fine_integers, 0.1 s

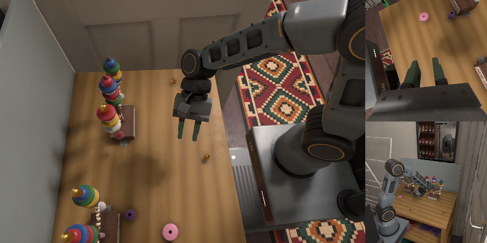R 408 -51 143, 17 68 -71, 97 -24 0, 29. Base. Camera 478 187 716, -9 -43 -90, -99 9 6
40764,-5145,14261,-19993,-15595,-8254,2893,0,0,0

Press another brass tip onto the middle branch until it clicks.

37944,-3695,11450,-18364,-16904,-7579,2893,0,0,0
